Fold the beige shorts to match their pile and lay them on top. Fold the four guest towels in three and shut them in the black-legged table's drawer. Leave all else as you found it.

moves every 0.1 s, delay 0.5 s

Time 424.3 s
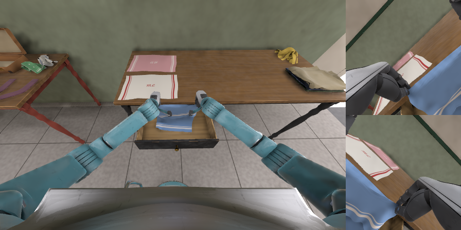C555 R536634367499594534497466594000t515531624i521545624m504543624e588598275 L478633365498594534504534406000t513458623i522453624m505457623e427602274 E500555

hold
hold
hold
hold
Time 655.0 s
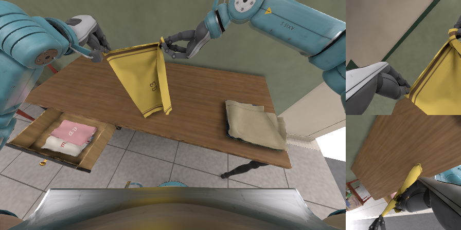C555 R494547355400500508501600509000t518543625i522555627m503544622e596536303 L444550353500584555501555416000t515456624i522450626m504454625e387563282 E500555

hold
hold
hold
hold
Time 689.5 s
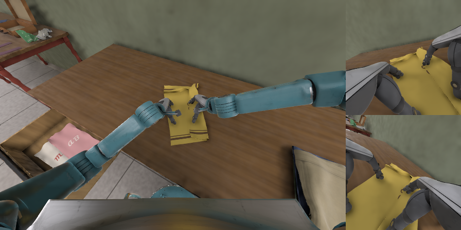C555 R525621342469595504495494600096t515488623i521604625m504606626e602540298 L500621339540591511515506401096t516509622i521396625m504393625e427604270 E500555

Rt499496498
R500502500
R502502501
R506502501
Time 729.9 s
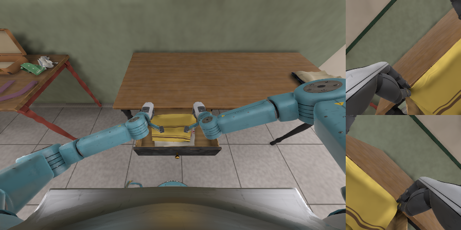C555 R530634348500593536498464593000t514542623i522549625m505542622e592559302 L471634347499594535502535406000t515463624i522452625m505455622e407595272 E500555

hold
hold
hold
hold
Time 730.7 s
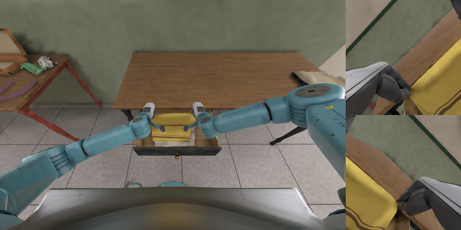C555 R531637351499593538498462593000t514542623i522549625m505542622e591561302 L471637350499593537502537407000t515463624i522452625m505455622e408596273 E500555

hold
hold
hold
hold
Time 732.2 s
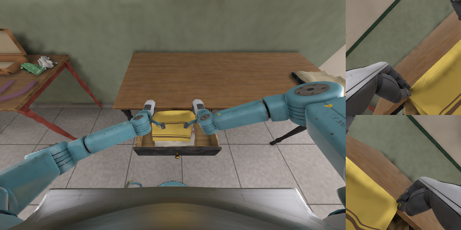C555 R531636357499591541498459591000t514542623i522549625m505542622e590560302 L472636355500591541502541409000t515463624i522452625m505455622e410595275 E500555

R501498508 L501499509
R500499503501500500500
hold
hold
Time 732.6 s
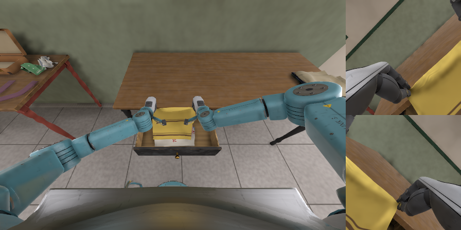C555 R532635363499590544498456590000t514542623i522549625m505542622e590560303 L473635362500590544502544410000t515463624i521452625m505455623e412595277 E500555

hold
hold
hold
hold
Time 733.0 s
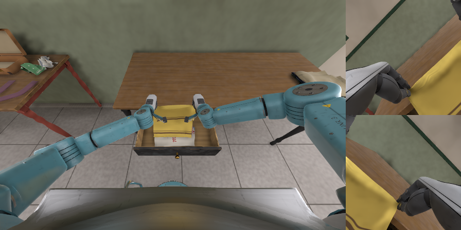C555 R532635365499589545498455589000t514542623i522549625m505542622e589560303 L473635364500589545502545411000t515463624i521452625m505455623e414595278 E500555

hold
R500500501 L500500501
R500500504e497497502 L500500504501500500500
R501500508501500500500 L500499507
R501499510502500500500 L500500509501500501500
R501501508 L500500508501500501500
R501503503 L500503503
R500505498 L500505498
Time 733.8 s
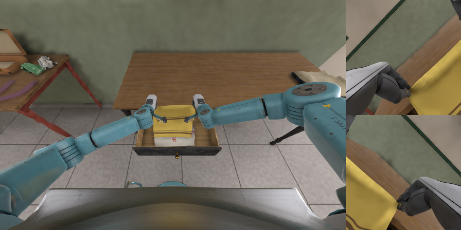C555 R532635366499589545498455589000t514542623i522549625m505542622e589560303 L473635365500589546502546411000t515463624i521452625m505455623e414595278 E500555

R500506496 L500507495
R500507495 L500508495
R500510495501500500500 L500510495501500500500
R500512495 L500511495e500503497
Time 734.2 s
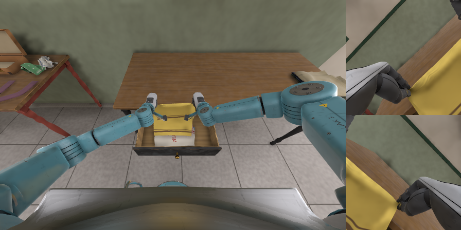C555 R533636369499588547498453588000t514542623i522549625m505542622e588561303 L473635367499588547502547412000t515463624i521452625m505455623e415595279 E500555

R500512495501500501500 L500512495501500500500e500503497
R499512495502500500500 L499512496501500500500e501503496
R499516496 L500516496501500500500e504505495
R499519498501500500500 L499519498502500500500
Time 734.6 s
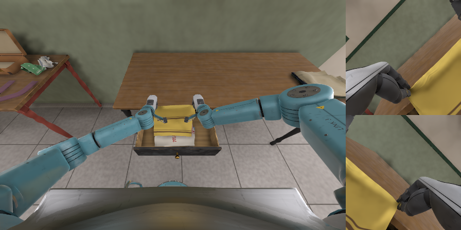C555 R532639367499588547498453588000t514542623i522549625m505542622e588563302 L473639365499588547502547412000t515463624i521452625m505455623e416596278 E500555

R500521499501500500500e491513498 L499521498
R500521499e490513497 L500521498501500500500
R499519498501500500500e491513496 L499520499
R500517497500500500500e496514494 L500516498
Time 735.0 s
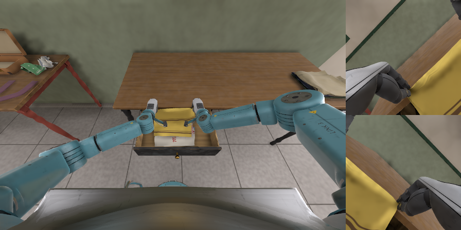C555 R532644365499587549498451587000t514542623i522549625m505542622e586568302 L473644364499587549502549413000t515463624i521452625m505455623e416597276 E500555

R500512492496500500500e503510493 L500512492496500500500
R500507488493500500500e508503495 L500507487492500500500
R500504485491500501500e508497499 L500504485491500500500
R499505484490500500500 L499506484490500500500
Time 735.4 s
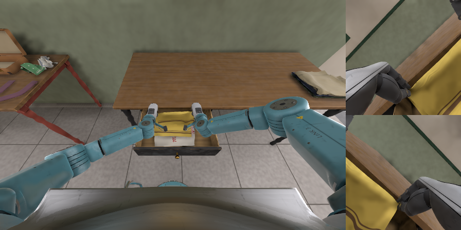C555 R532653364499587550498450587000t514542623i522549625m505542622e582573300 L473653363499587550502550413000t515463624i521452625m505455623e419600274 E500555

R499507484490500500500 L499508484490500500500
R499511484490500500500 L499510484490500500500
R500512484491500500500 L499511484491500500500
R499512485491500500500 L499512485491500500500
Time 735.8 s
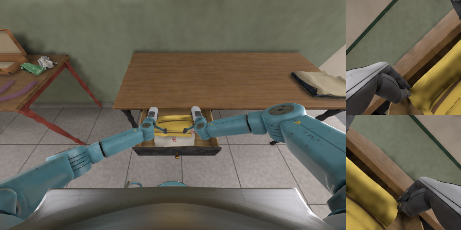C555 R532657360499591542498458591000t514542623i522549625m505542622e584575298 L473657358499591542502542409000t515463624i521452625m505455623e418600273 E500555

R499512487492500500500 L499512488492500500500
R500512490494500500500 L500511490494500500500
R500511491495500500500e497501501 L500511491495500500500
R500511492495500500500e496500502 L500512491495500500500
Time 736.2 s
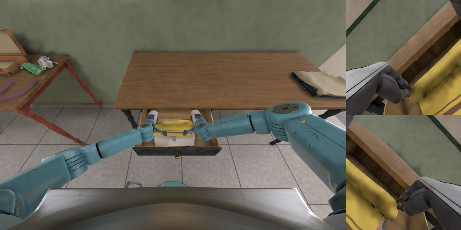C555 R532661353499596529498471596000t514542623i522549625m505542622e586575298 L472661351499596529502529404000t514463624i521452625m505455623e416600272 E500555

R500511492495500500500 L500512492495500500500
R500510492495500500500 L500510492495500500500
R500506495 L500506495
R500502498
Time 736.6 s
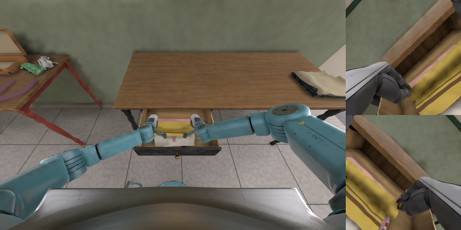C555 R532666347499598520498480598000t514543623i522550625m505543622e585576298 L472666346500598520502520402000t514463624i521452625m505455623e416601271 E500555

R500501500
hold
hold
R500502496499500500500 L500502496499500500500e498498501
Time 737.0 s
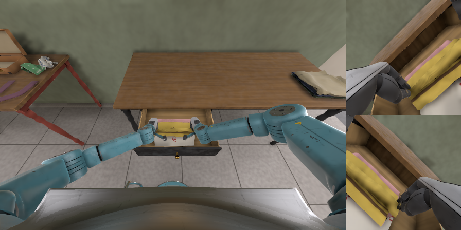C555 R532670344499599514498486599000t514542623i522550625m505543622e584576298 L472670343500599514502514401000t514463624i521452625m505455623e417601271 E500555

R500505492498500500500 L500505492498500500500
R500507489497500499500 L500506490497500500500
R499507489 L500507489497501500500
R499506490498500500500 L500506490498500500500
R500506491 L500507490498500500500
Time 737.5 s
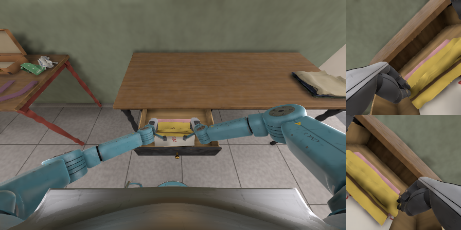C555 R532670344499599514498486599000t514542623i522549625m505543622e584576298 L472670343500599514502514401000t514463624i521452625m505455623e417601271 E500555

R501506491499500500500 L500507490
R500507490499500500500 L500507490499500500500
R500507490 L500507491
R499507490 L499507491
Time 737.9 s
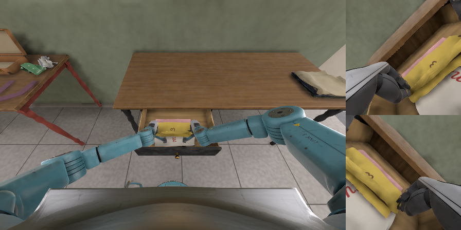C555 R532673339500599511498489599000t514542623i522549625m505542622e584578297 L472673338500599511501511401000t514463624i521452625m505455623e416602269 E500555

R500505494 L500505493
hold
R500500500 L500500500
hold
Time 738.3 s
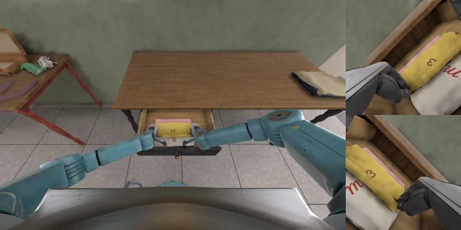C555 R532676335500600509498491600000t514542623i522549625m505542622e584580295 L472675334500600509502509400000t514463624i521452625m505455623e416603267 E500555

hold
R500491506e501492505 L499492507
R500481513502499501500e504486508 L499482514502500500500
R500469520505499501500e508481509 L500469520505500500500
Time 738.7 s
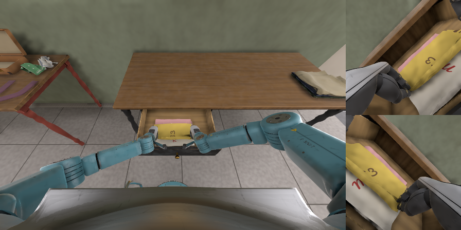C555 R532677333500600509498491600000t514542623i522549625m505542622e584581294 L472677332500600509502509400000t514463624i521452625m505455623e416603266 E500555

R500461521508500500500e510480508 L501461521507500500500
R501461517508500500500e510481506 L501461517508500500500
R500467509506500500500 L500467509506500500500
R500470506505500500500 L500470506505500500500
R500471505504500500500 L500470505505500500500e492493506
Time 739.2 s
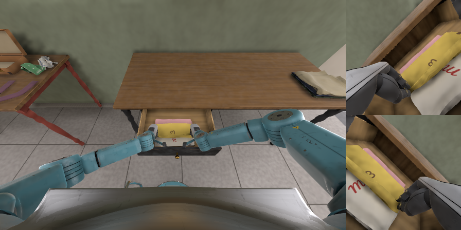C555 R532672337499599511498489599000t514542623i522549625m505542622e586576297 L472672336500599511502511401000t514463624i521452625m505455623e414602268 E500555

R500470501503500500500 L500470501504500500500
R500468497503500500500e509483503 L500469497503500500500
R500468495503500500500e509482502 L500468495502500501500
R500468494502500500500e509484501 L500468494502500501500
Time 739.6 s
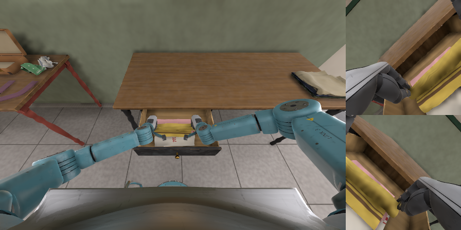C555 R532657343499598521498479598000t514542623i522549625m505542622e590570299 L472657342500598520502520402000t514463624i521452625m505455623e411599270 E500555

R500468492502500500500e509485500 L500468492
R500468490e509485500 L499468490501500500500
R499468489501500500500e508484500 L500467489501500500500
R499469488501500500500e507485500 L500468488501500500500
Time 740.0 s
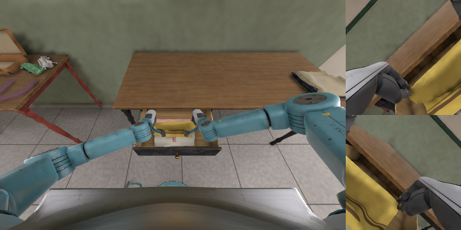C555 R532643343499597526498474597000t514542623i522549625m505542622e594563300 L472644342500597526502526403000t514463624i521452625m505455623e407596272 E500555

R500472487e506487499 L500472487
R500477486e505490499 L499477486
R499479486e503491499 L500479486
R499481486e502491500 L500481486
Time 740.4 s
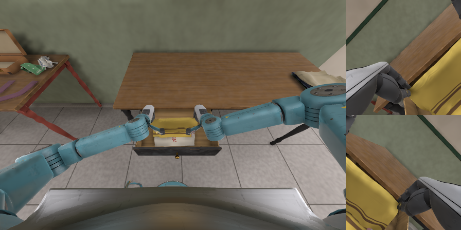C555 R532630340499596528497472596000t514542623i522549625m505542622e598556300 L472630339499596528502528404000t514463624i521452625m505455623e405593273 E500555

R500487486e500495500 L500487486
R500494485e500501500 L500494485
R500497485 L500497485
R500498485 L500499485
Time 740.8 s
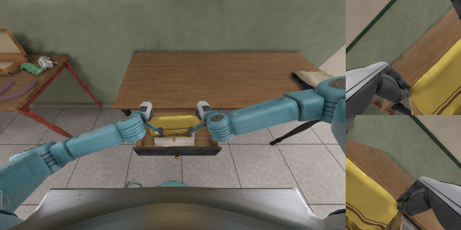C555 R531618334499596529497471596000t514542623i522549625m505542622e601551299 L472618333500596529502529404000t514463624i521453625m505455623e403592274 E500555

R499503488 L500503487
R499508490499500500500 L499507490499500500500
R499510492 L499510492
R500510493499500500500 L500510493499500500500
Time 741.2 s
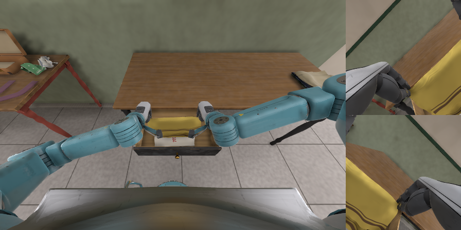C555 R531614328499596529498471596000t514542623i522549625m505542622e601550299 L472614327500596529502529404000t514463624i521453625m505455623e403592273 E500555

R501510497 L501510496
R501510500 L500510501
R501510502e498502500 L500510503
R500510504 L501510504
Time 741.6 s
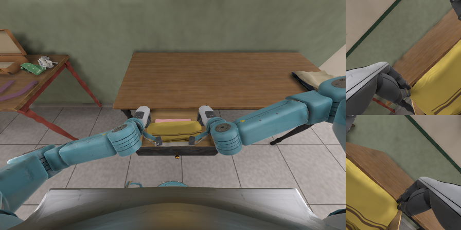C555 R531615323499596528498472596000t514542623i522549625m505542622e601553299 L472615322500596528502528404000t514463624i521453625m505455623e402594270 E500555

R500508509 L501508508
R501507513 L501507513501500500500
R502505516501500500500 L501505516
R501505516502500500500 L501505516501500500500e502497507
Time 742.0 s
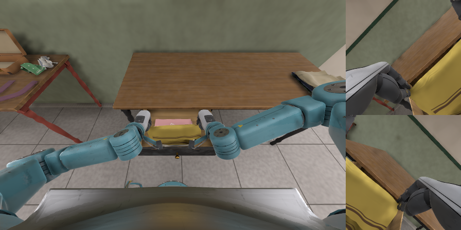C555 R531619322499596528498472596000t514542623i522549625m505542622e600556299 L472619321500596527502527404000t514463624i521453625m505455623e402595268 E500555

R501504517 L501504517501500500500
R500504518501500500500 L500504518502500500500
R501504519e496496503 L500504519
R500504518502500500500 L500504519
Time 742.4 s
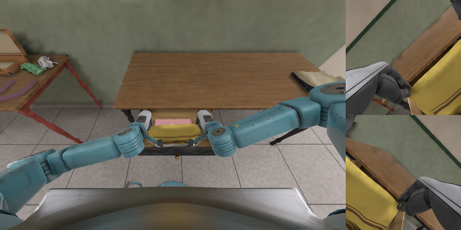C555 R532623326499596528498472596000t514542623i522549625m505542622e600556298 L472623325499596528502528404000t514463624i521453625m505455623e403595269 E500555

R500506519 L501507519502500500500
R501510518502500501500 L501510518503500500500
R501511519503500501500 L500511518503500500500
R501511518503500500500 L500511518
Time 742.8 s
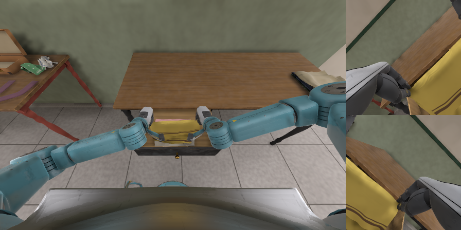C555 R532625334500596529498471596000t514542623i522549625m505542622e599556299 L473625332499596530502530405000t514463624i521453625m505455623e404594272 E500555

R500513517503500500500e493505503 L500513517502500499500
R500515517503500500500 L500515517503500499500
R501515516503500500500 L500516516503500500500e505501503
R500514515 L501514516503500500500e506500504
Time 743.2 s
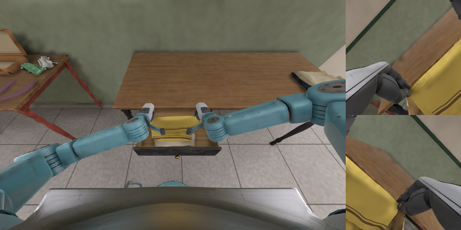C555 R532628341499595532498468595000t514542623i522549625m505542622e598557299 L473628340499595532502532405000t514463624i521453625m505455623e406594273 E500555

R501509515503500500500 L501508515503500500500
R500503515504500500500 L500503514503500500500
R500501513503500501500 L500500514504500500500
R500500513503500501500 L500500514504500500500
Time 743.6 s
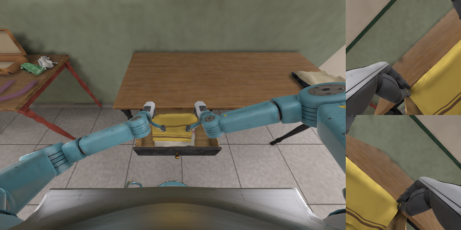C555 R532634349499593536498464593000t514542623i522549625m505542622e595560300 L473634348499594535502535406000t514463624i521453625m505455623e408595274 E500555

R501500514503500500500 L500500513503500500500
R501499513503500500500 L500500512503500500500
R500499508 L501500508
R500500503501500500500
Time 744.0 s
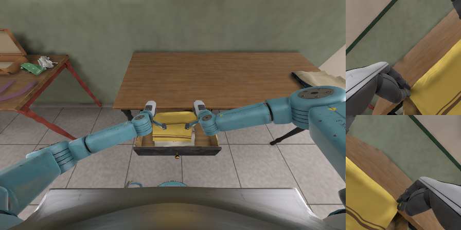C555 R532637355499592540498460592000t514542623i522549625m505542622e593562301 L473637354499592539502539408000t514463624i521453625m505455623e411595276 E500555

hold
hold
hold
hold
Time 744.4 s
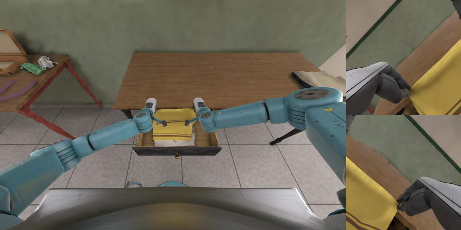C555 R532637361499590543498457590000t514542623i522549625m505542622e592563301 L473637360499590543502543410000t514463624i521453625m505455623e412595277 E500555

R500504502502500500500 L500504502501500500500
R500508505e494505501 L500508505502501500500
R500511506503500500500e492506501 L500511506503501500500
R500510507503500500500 L500511506503500500500
R500512504502500500500 L500512504
R500514503502500500500 L501513503502500500500
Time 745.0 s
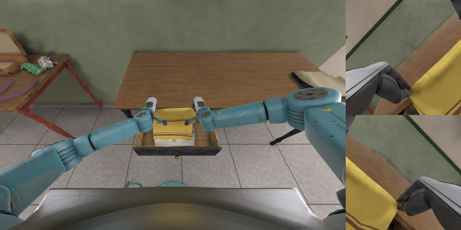C555 R532637361499590544498456590000t514542623i522549625m505542622e591564301 L473637360499590544502544410000t514463624i521453625m505455623e413595277 E500555

R500515502 L500515503502500500500
R500515502 L500515502
R500514501501500500500 L499514501501500500500e504502500
R500514500502500500500 L499513500
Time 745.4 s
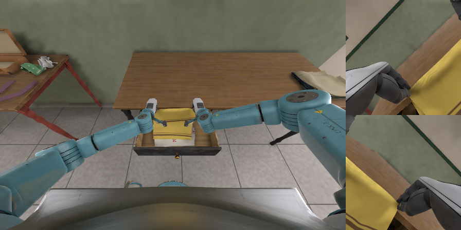C555 R532641364499588547498453588000t514542623i522549625m505542622e588567301 L473642363499588547501547412000t514463624i521453625m505455623e415597276 E500555

R499513500 L499513500502500500500
R499512498 L500513498i496525486
R500508493498500501500e499501500 L500509493498500500500
R500504488495500500500 L500503488495500500500
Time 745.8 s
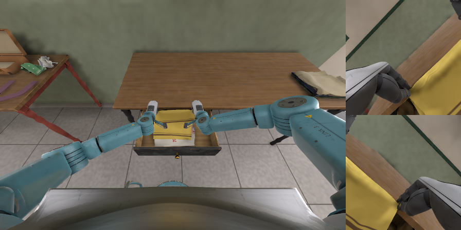C555 R532648365499587548498452587000t514542623i522549625m505542622e585572300 L473648364499588548501548412000t514463624i521453625m505455623e418598276 E500555

R500501487494500500500 L499501487493500500500
R500500487494500500500 L499501487493500500500t506463481
R500501488494500500500 L499501488494500500500
R500501488493500500500 L500501488494500500500
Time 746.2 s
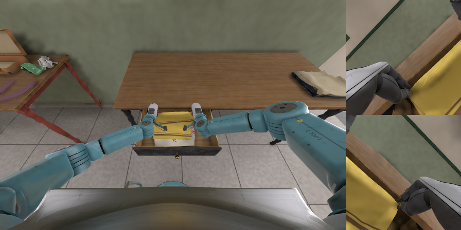C555 R532653365499587550498450587000t514542623i522549625m505542622e583575299 L473653363499587550501550413000t514463624i521453625m505455623e419600275 E500555

R499503488493500500500 L500503487493500500500
R499504487493500500500 L499505487493500500500
R499506487493500500500 L499506487493500500500
R499506487493500500500e500496502 L499505487493500500500e495497501
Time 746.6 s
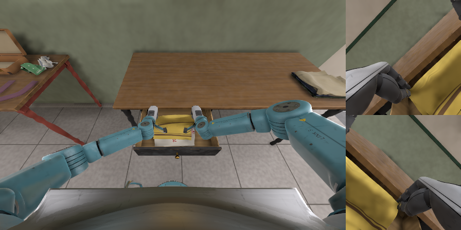C555 R532654359499591542498458591000t514542623i522549625m505542622e586573299 L473654358499591541502541409000t514463624i521453625m505455623e416599273 E500555

R499507487493500500500 L500507487493500500500
R500508488493500500500 L500508488493500500500
R500509488493500500500 L499509488493500500500
R500509488494500500500 L499509488494500500500
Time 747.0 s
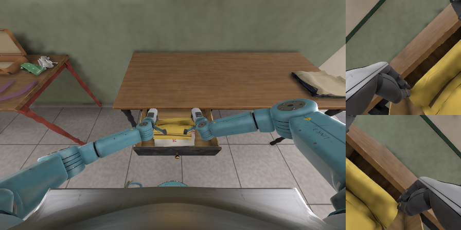C555 R532655353499594533498467594000t514542623i522549625m505542622e588572299 L472655352499594533502533406000t514463624i521453625m505455623e414599272 E500555

R500510489495500500500 L500511489495500500500
R500512490496500499500 L500511490496500500500
R500512490496500499500 L500511491496500500500
R500511491497500500500 L500511491497500500500
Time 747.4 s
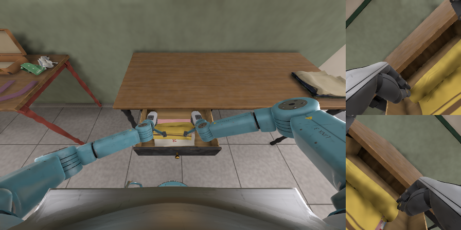C555 R532659347499597523498477597000t514542623i522550625m505542622e588571299 L473658346500597523502523403000t514463624i521453625m505455623e413599272 E500555

R500507495498500500500 L500507494498500500500
L500503498
hold
hold
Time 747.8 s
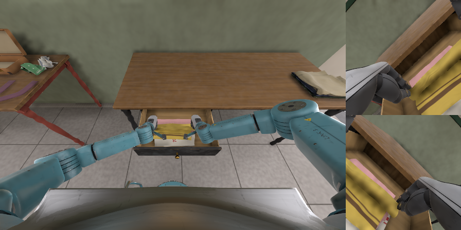C555 R532663343500599517498483599000t514542623i522550625m505542622e587573298 L472663341500599516502516401000t514463624i521453625m505454623e413600271 E500555

hold
R499499492499500500500e501498501 L500499492499500500500
R499500484498501501500e503498500 L500500484498500500500
R500502480497501500500 L500502480498500500500
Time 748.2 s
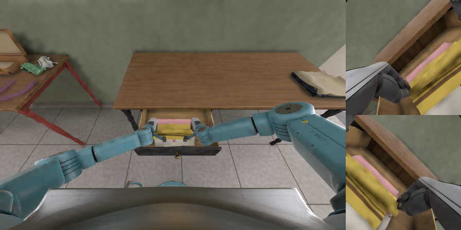C555 R532666341500599514498486599000t514542623i522550625m505542622e587574298 L472665339500599514502514401000t514463624i521453625m505454623e413600270 E500555

R500504482 L500505481498500500500
R500507486498500500500 L500507486498500500500
R500509490498500500500 L499508491498500500500e499500498
R500509493 L499509493e500500499
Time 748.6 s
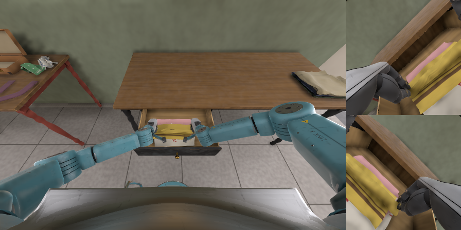C555 R531665337499599513498487599000t514542623i522550625m505542622e588573298 L472665336500599513502513401000t514463624i521453625m505454623e412600269 E500555

R499509494499500500500 L499509494499500500500
R500510494498500500500 L500510494498500500500
R500510496 L501510496
R500510497 L501511497499500500500
